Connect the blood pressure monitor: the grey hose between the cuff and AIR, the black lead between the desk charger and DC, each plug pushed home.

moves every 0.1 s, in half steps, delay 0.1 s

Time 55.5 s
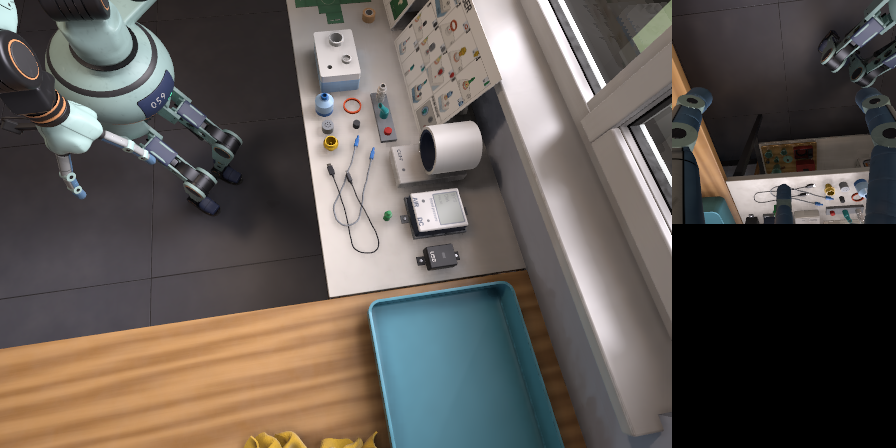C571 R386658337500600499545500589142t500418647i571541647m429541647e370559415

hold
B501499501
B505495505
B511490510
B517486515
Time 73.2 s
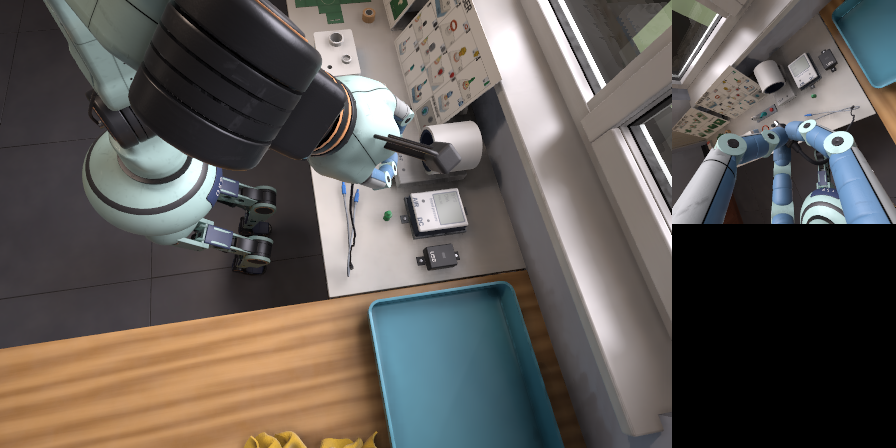C571 R512589305548581534434559454002t500496644i510504647m488505647e427559347

hold
Rt500506497m521494488
hold
hold
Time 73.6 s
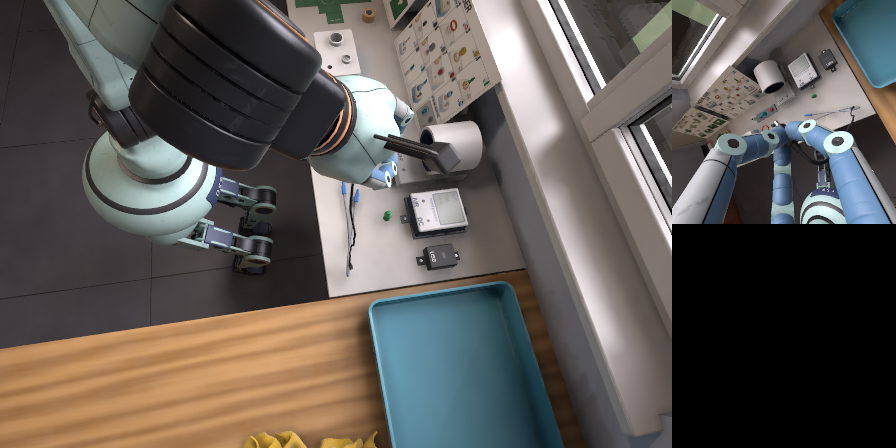C571 R512589305548581534434559454002t500496644i510504647m488505647e427559347

R501492497
R504482494
R508470488
R509460481
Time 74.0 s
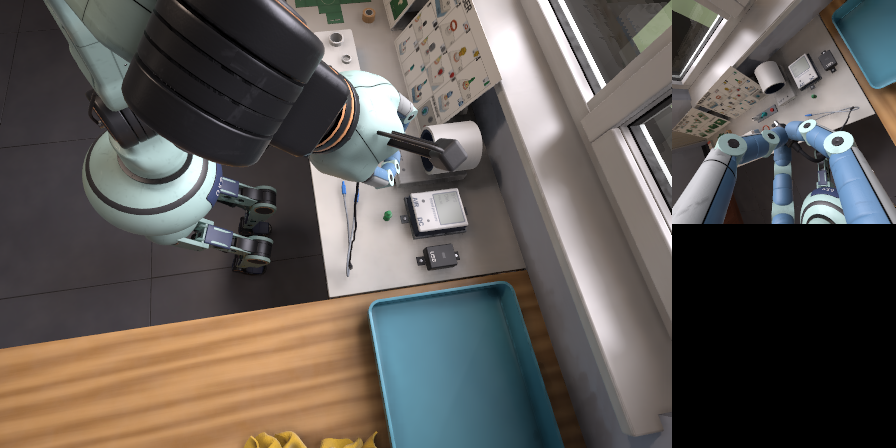C571 R513586304548581534434559454002t500496645i511504647m488505647e427559346

R504460474
R496466469
R487472464
R482478462
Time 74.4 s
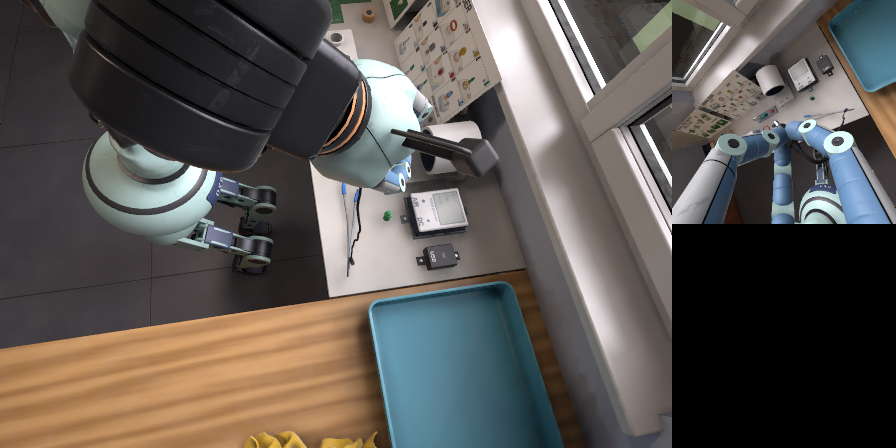C571 R513578298548581534433559454002t500496645i511504647m488505647e431562339

R485488469
R490492480
R494496490i478494487m521493488
hold
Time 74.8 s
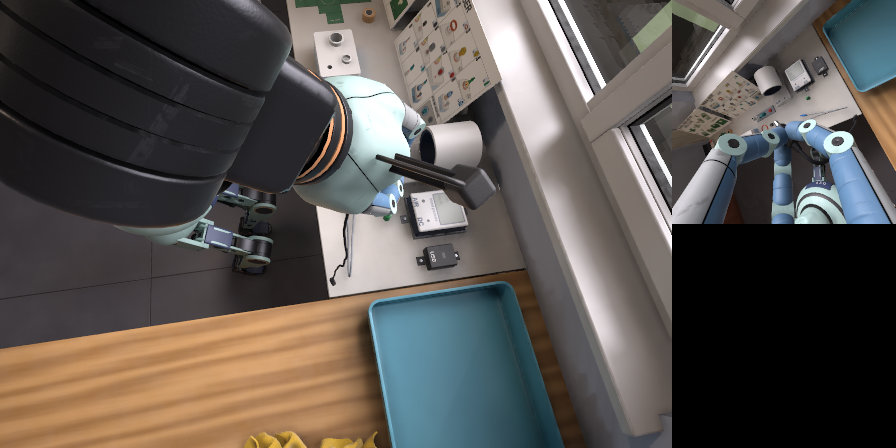C571 R510575292548581534434559454002t500496645i511504647m488505647e433564332

hold
hold
hold
hold
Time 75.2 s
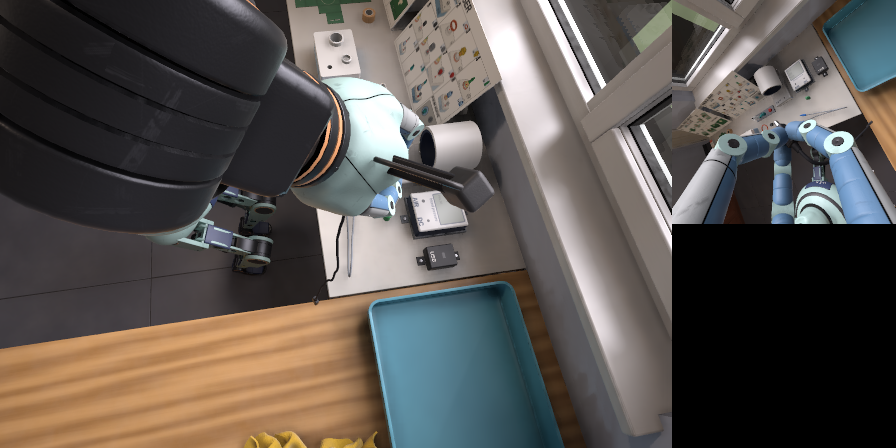C571 R510576292548581534434559454002t500496644i510504647m488505647e433564332

hold
hold
hold
hold
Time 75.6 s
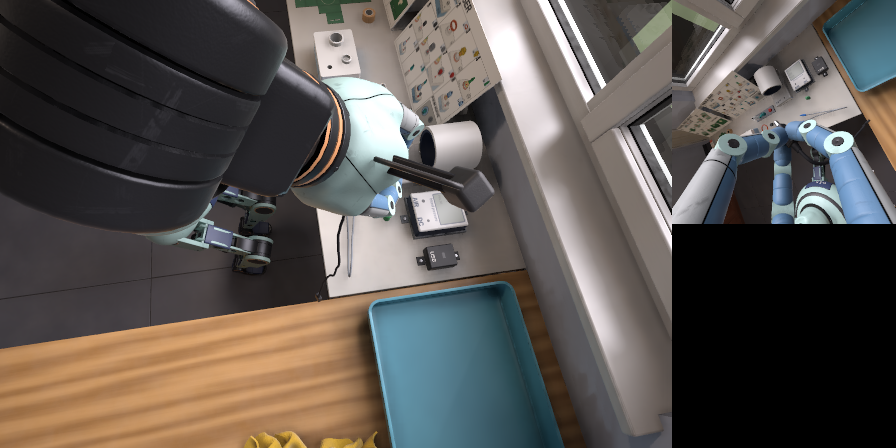C571 R510576292548581534434559454002t500496644i510504647m488505647e433564332

hold
hold
hold
hold
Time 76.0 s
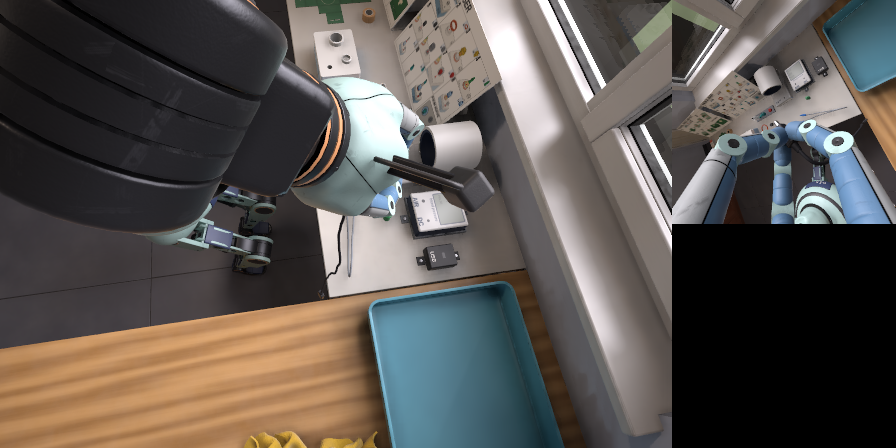C571 R510576292548581534434559454002t500496644i510504647m488505647e433564332

hold
hold
Rt500505497m521493487
hold
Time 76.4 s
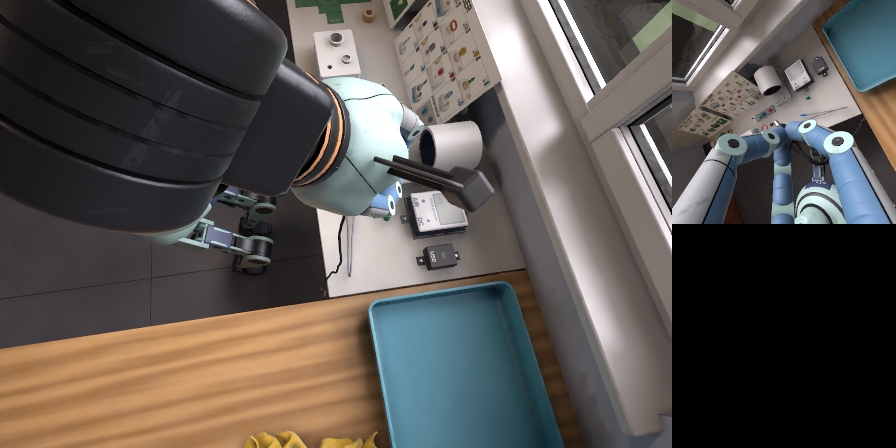C571 R510576292548581534434559454002t500496644i510504647m488505647e433564332

hold
hold
hold
hold
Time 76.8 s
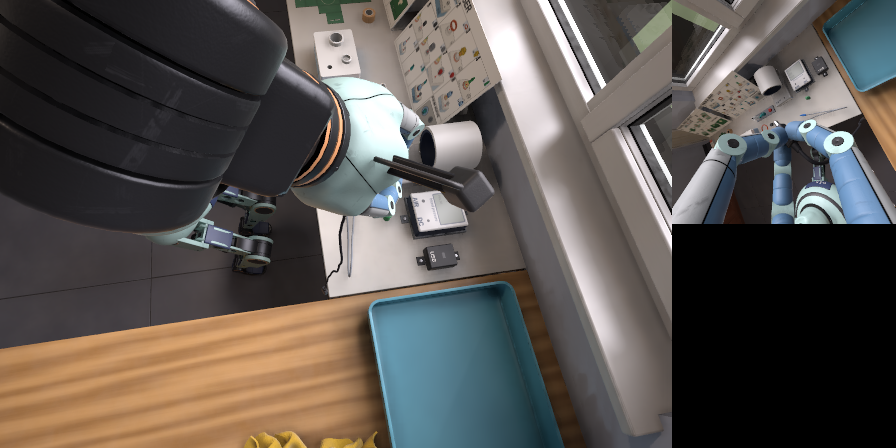C571 R510576292548581534434559454002t500496644i510504647m488505647e433564332

hold
hold
hold
hold
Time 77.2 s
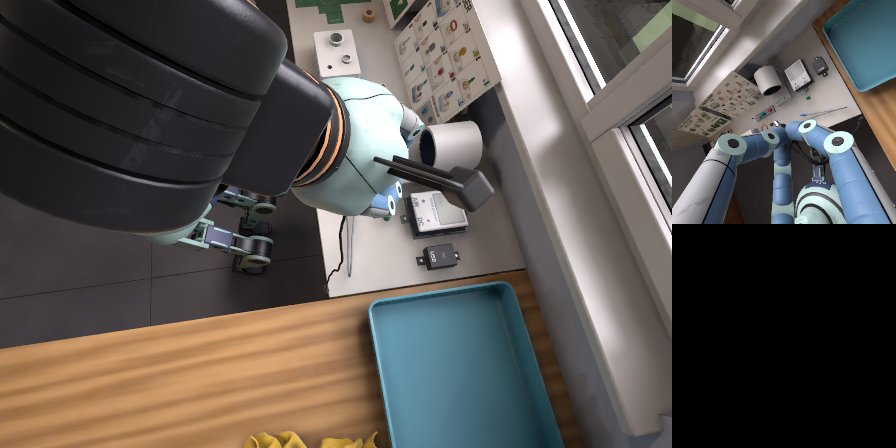C571 R510576292548581534434559454002t500496644i510504647m488505647e433564332

hold
hold
hold
hold
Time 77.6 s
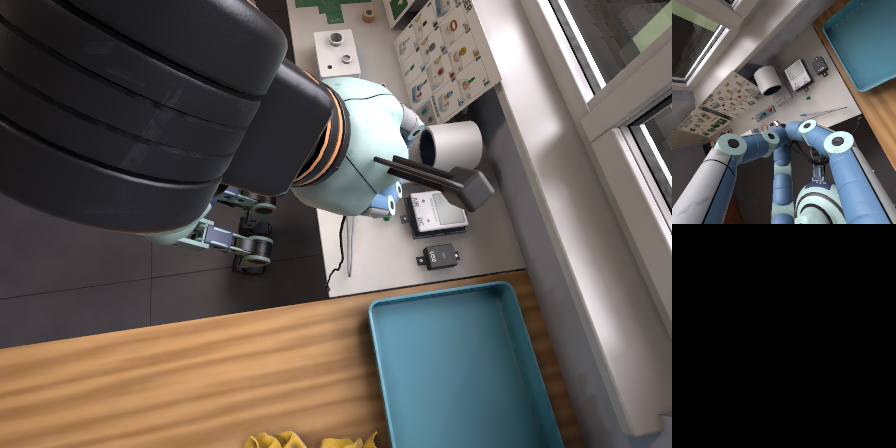C571 R510576292548581534434559454002t500496644i510504647m488505647e433564332

Rt500504498
hold
hold
hold
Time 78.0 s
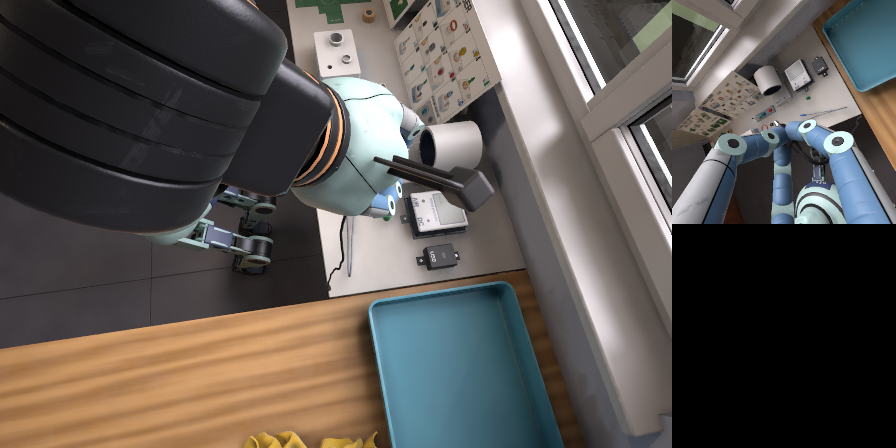C571 R510576292548581534434559454003t500496645i510504647m488505647e433564332

hold
hold
hold
hold
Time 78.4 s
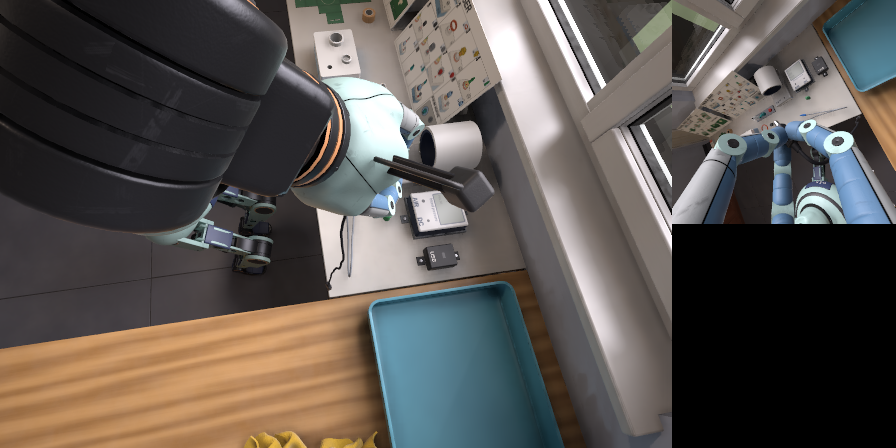C571 R510576292548581534434559454003t500496645i510504647m488505647e433564332

hold
hold
hold
hold
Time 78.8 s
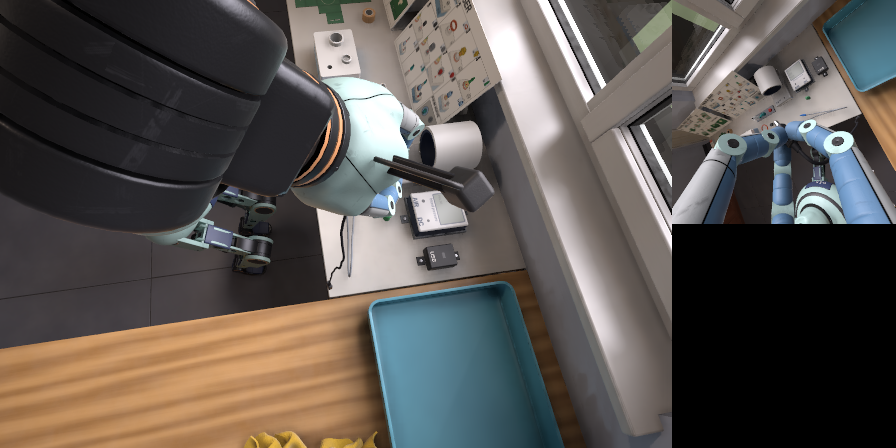C571 R510576292548581534434559454003t500496645i510504647m488505647e433564332

hold
hold
hold
hold
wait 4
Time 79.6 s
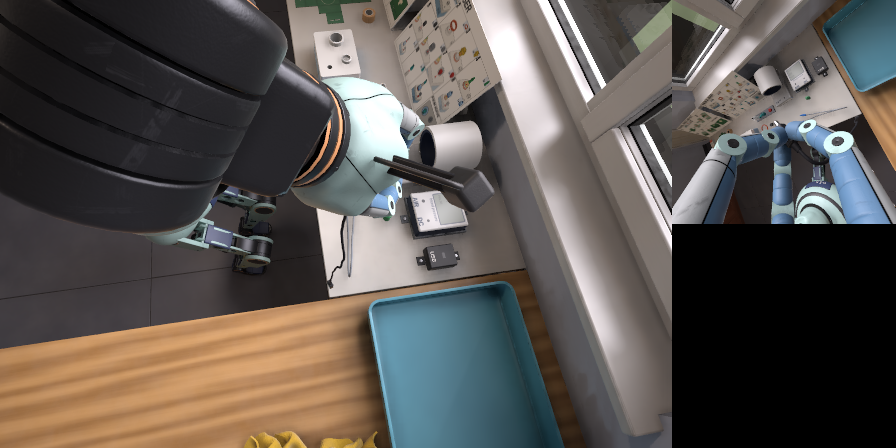C571 R510576292548581534434559454003t500496645i510504647m488505647e433564332

hold
Ri477494486
Rt500504498
hold
R498500496
R492502490499504498500
R480504478497506499500
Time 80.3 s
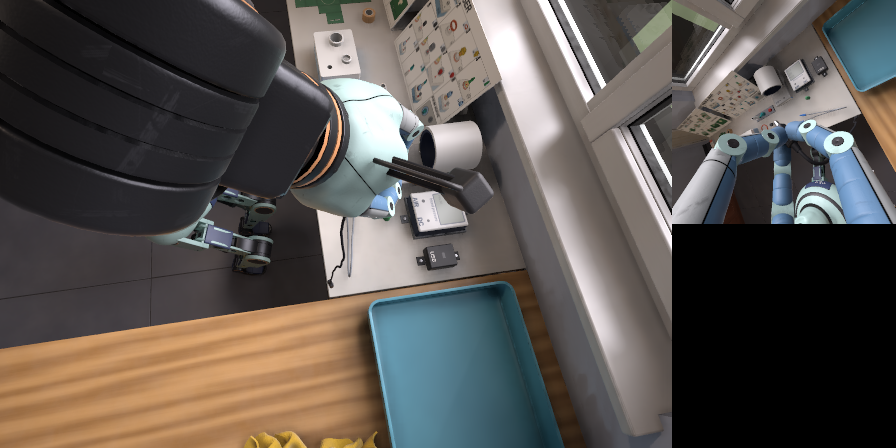C571 R510576291548581534433559454003t500496645i510504647m488505647e433565332

R463504464497510497500
R450508449497514497500
R439512439496516495500
R435516434496516495500
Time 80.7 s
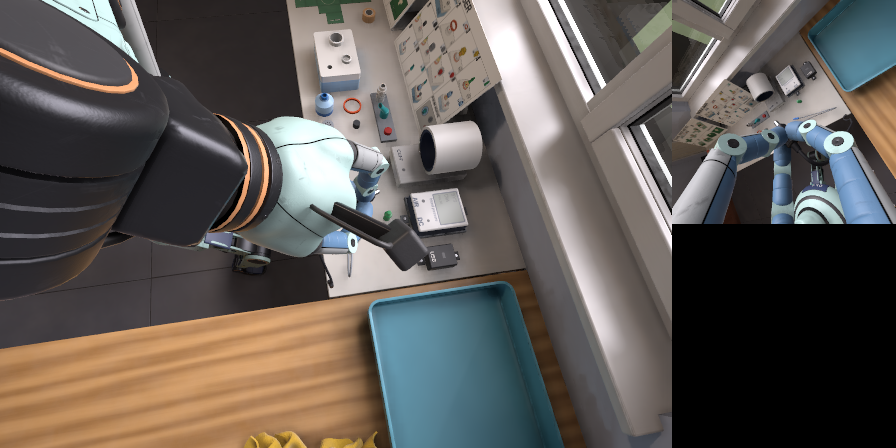C571 R501577282553580528431560459003t500496645i510504647m488505647e429563333

R435518432496516495500
R437522433496516495500
R440528434497514497500
R438534435497514497500
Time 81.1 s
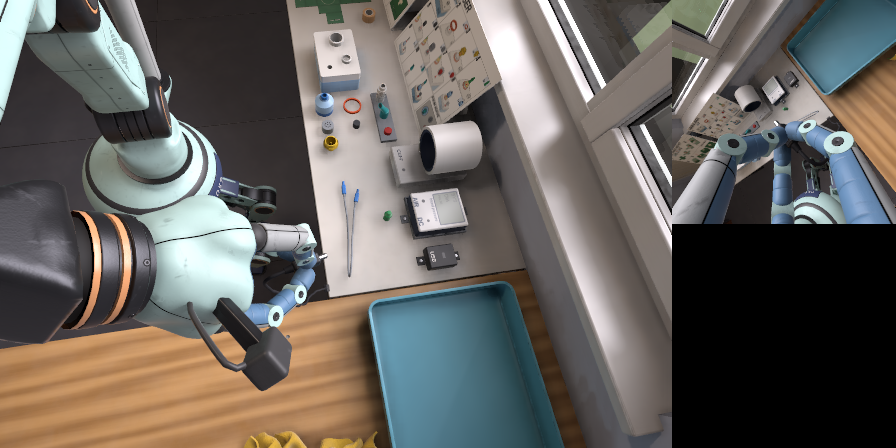C571 R488581266560578519429562466003t500496645i510504647m488505647e424561332

R441538436497514497500
R442544440498512496500
R445552443501510497500
R445560443503510497500
